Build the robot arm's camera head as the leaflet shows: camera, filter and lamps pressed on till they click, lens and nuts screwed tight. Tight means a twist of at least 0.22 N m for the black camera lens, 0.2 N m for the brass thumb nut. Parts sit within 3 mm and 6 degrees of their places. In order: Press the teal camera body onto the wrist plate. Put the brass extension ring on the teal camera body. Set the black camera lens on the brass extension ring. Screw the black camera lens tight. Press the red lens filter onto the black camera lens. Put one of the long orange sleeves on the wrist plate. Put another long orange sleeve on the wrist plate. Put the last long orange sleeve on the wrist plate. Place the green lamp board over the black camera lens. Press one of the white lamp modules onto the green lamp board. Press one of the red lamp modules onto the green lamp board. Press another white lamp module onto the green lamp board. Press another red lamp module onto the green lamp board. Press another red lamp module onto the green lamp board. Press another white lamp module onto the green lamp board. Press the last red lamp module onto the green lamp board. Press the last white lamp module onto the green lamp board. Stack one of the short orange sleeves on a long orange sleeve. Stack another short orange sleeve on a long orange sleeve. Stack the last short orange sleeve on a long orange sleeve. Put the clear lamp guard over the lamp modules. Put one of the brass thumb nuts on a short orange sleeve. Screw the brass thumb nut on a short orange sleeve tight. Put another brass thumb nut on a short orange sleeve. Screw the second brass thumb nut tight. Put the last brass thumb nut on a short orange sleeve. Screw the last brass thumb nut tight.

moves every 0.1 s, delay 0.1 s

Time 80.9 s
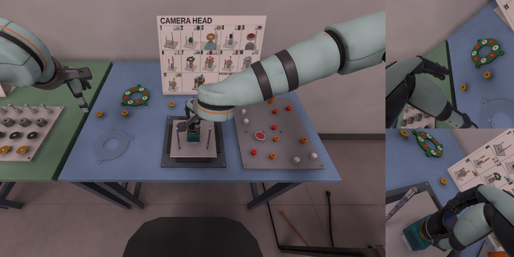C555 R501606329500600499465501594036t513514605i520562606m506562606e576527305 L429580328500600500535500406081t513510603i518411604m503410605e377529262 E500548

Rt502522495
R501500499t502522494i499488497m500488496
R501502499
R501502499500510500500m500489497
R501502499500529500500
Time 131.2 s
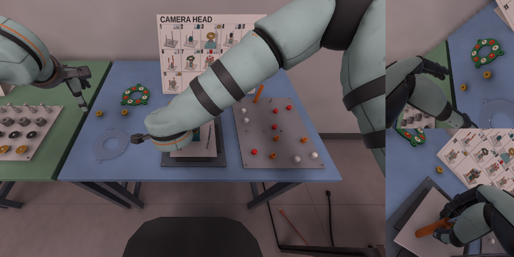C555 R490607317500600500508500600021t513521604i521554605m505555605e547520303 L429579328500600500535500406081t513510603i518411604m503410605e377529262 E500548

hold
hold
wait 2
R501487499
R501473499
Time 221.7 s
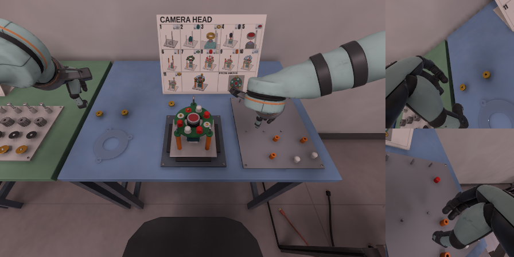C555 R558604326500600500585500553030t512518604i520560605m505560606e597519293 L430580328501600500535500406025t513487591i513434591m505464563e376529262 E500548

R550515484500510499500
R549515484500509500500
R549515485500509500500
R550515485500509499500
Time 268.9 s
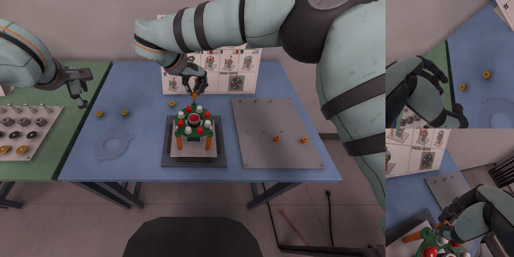C555 R502590347502600498594499534007t512528604i519543604m505550606e541524303 L430580328501600500535500406025t513487591i513434591m505464563e377529262 E500548

R502502498
R502505499
R502506499
R502506499i500501501
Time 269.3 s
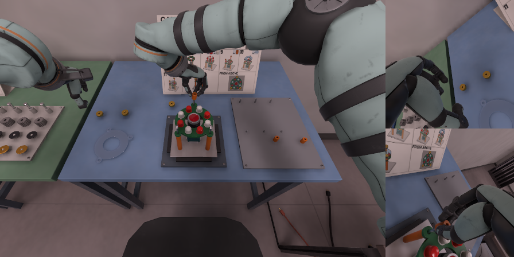C555 R502592347502600498594499534007t513527604i519544604m505549605e541525303 L430580328501600500535500406025t513487591i513434591m505464563e377529263 E500548

hold
hold
hold
R502506499t498511496i500498499
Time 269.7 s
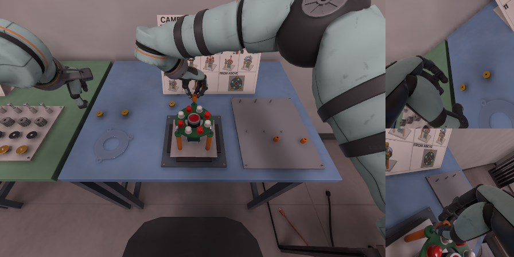C555 R502593346502600498594499534007t513527604i520545605m505549605e541526304 L430580328501600500535500406025t513487591i513434591m505464563e377529262 E500548

R502512499
R502512499
R502508499i500501500
hold
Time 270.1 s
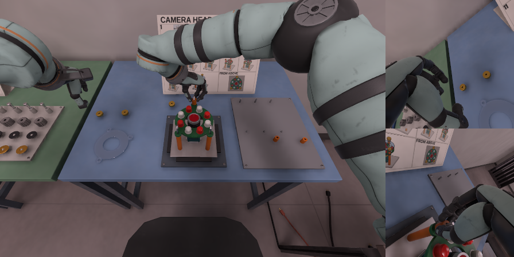C555 R502598346502600498594499533007t513527604i520544604m505549605e540529304 L430580328501600500535500406025t513487591i513434591m505464563e377529262 E500548

Rt498509498i500500501m500494498
Rt499503499i500499500m500498499
Rt500499500i500499500m500501500
Rt500499500i500501499
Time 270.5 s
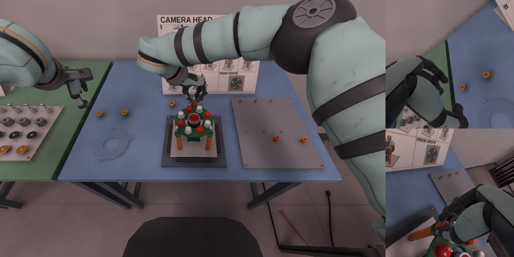C555 R502598347502600498594499533009t513526605i520544605m506549605e540529304 L430580328501600500535500406025t513487591i513434591m505464563e377529262 E500548

Rt500499500i500502500m500502500
Rt500498500i500503500m500503500
Rt500495499i500508500m500507500
Rt500495499i500510500
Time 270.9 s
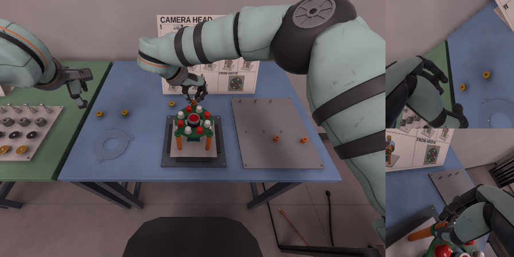C555 R502598347502600498594499534013t513523605i520547605m505552605e540530304 L430580328501600500535500406025t513487591i513434591m505464563e377529262 E500548

Rt500497500i500509501
Rt500501500
R501499499
Rt500502500
hold
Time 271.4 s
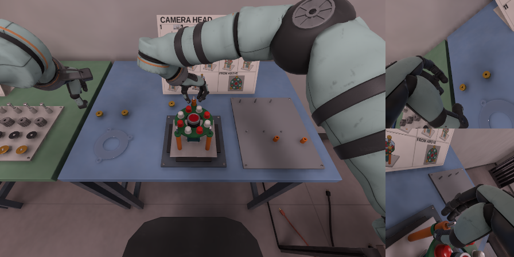C555 R502599347502600498594499534023t513521604i520556605m505557605e540530304 L430580328501600500535500406025t513487591i513434591m505464563e377529262 E500548

hold
R501487498
R502473498
R505461498
R511455497500499500500t500497500i500504500m500503500
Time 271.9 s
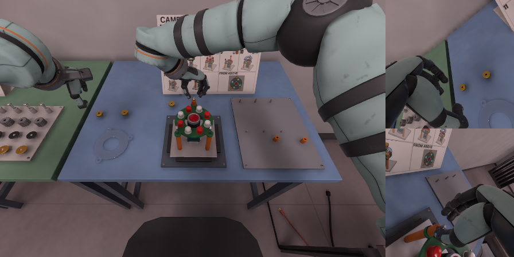C555 R502591346502600498594499534023t513522604i520556605m505557605e540526303 L430580328501600500535500406025t513487591i513434591m505464563e377529262 E500548

R527463493500494501500t500496500m500504500e532473496
R542477489500489501500m500503500e552479498
R551490489501487501500
R553498489501486501500
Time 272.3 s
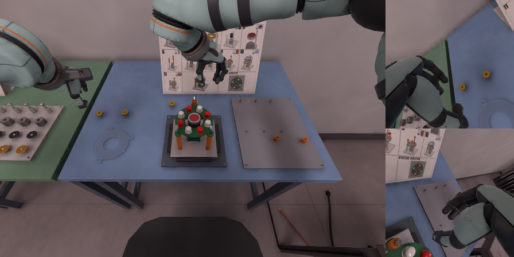C555 R515578344500600500590500545030t513518604i520560605m506560605e555513301 L430580328501600500535500406025t513487591i513434591m505464563e377529262 E500548

R552504488500486500500
R550510487499487500500
R548516488499487500500
R547521488500487500500
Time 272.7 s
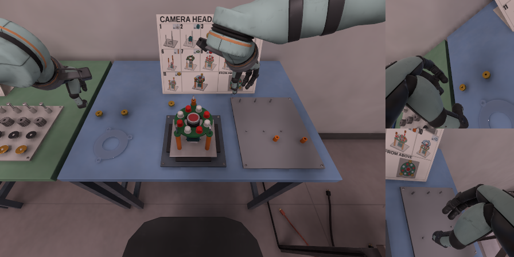C555 R537581339499600500578500562030t513518604i520560605m506561605e580511296 L430580328501600500535500406025t513487591i513434591m505464563e376529262 E500548

R545524489500487499500
R545525489499487499500
R545526489500488500500
R544526489500488500500
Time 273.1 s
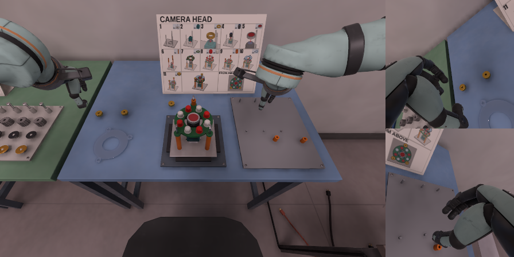C555 R557592335500600500564500577030t513518604i520560605m505561605e601516288 L430580328501600500535500406025t513487591i513434591m505464563e376529262 E500548

R544525489500487500500
R544525489500487500500
R544525489500487500500
R544526489500487500500
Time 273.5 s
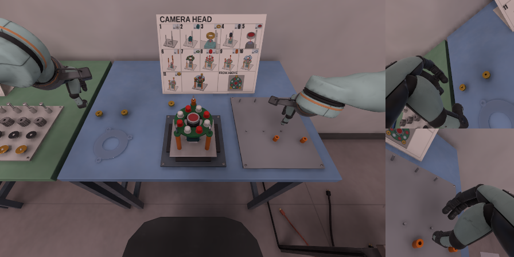C555 R576604330500600500547500588030t513518604i520560605m505561605e618523275 L429580328501600500535500406025t513487591i513434591m505464563e376529262 E500548

R544526490500487500500
R542524490500488500500
R535519491501490500500
R525513493501493500500
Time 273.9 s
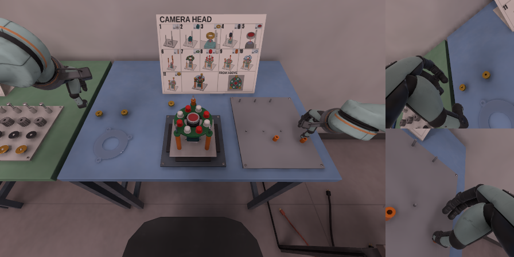C555 R595616327500600499530501595030t513518604i520560605m505561605e628529259 L429580328500600500535500406025t513487591i513434591m505464563e376529262 E500548

R513507496500496500500
hold
hold
hold
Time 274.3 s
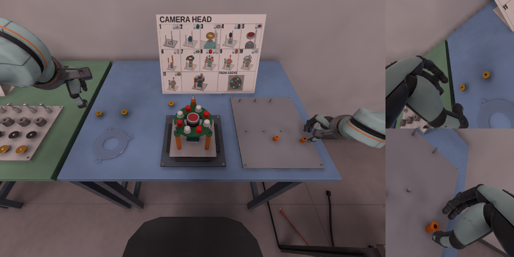C555 R600619325500600500524500597030t513518604i520560605m505561605e630531254 L429580328500600500535500406025t513487591i513434591m505464563e376529263 E500548

hold
hold
R499498499
R498498500
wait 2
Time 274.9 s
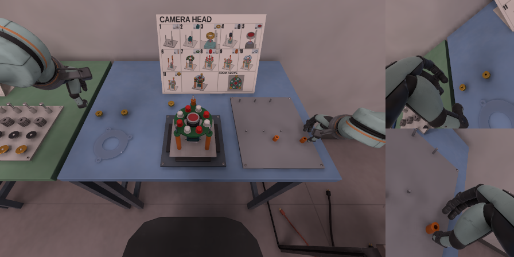C555 R600619326500600500525500597030t513518604i520560605m505561605e630531255 L429580328500600500535500406025t513487591i513434591m505464563e376529263 E500548

hold
R500506498
R500513498
R500513499
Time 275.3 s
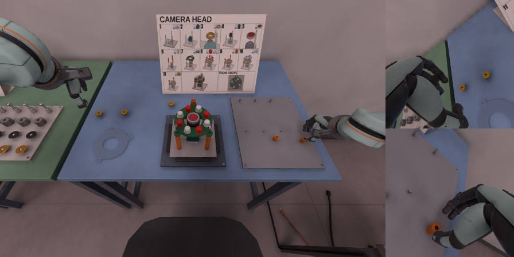C555 R600620326500600500525500597030t513518604i520560605m505561605e630531255 L429580328500600500535500406025t513487591i513434591m505464563e376529263 E500548

R500510499
R500505499
hold
hold
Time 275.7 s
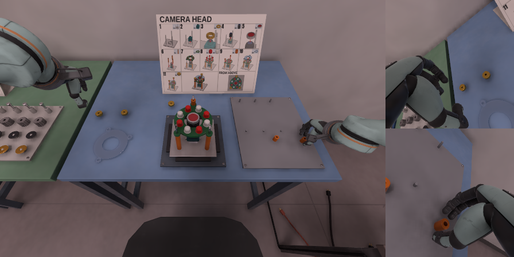C555 R600625326500600500525500597030t513518604i520560605m505561605e630533258 L429580328500600500535500406025t513487591i513434591m505464563e376529262 E500548

Rt500503500i500497500m500497500
Rt500505500i500495500m500495500
R500499499i500495500m500495500
Rt500504500i500494500m500495500
Rt500503500i500494500m500495500
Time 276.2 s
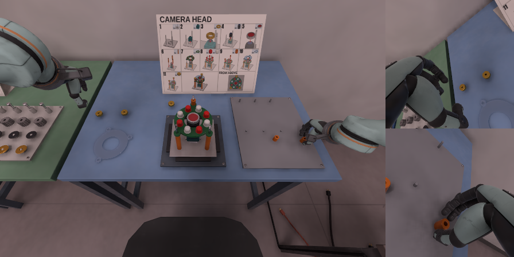C555 R600625326500600500525500597022t513522604i520556605m505556605e630533258 L429580328500600500535500406025t513487591i513434591m505464563e376529262 E500548

Rt500503500i500494500m500495500
Rt500503500i500494500m500495500
Rt500504500i500494500m500495500
Rt500504500i500494500m500495500
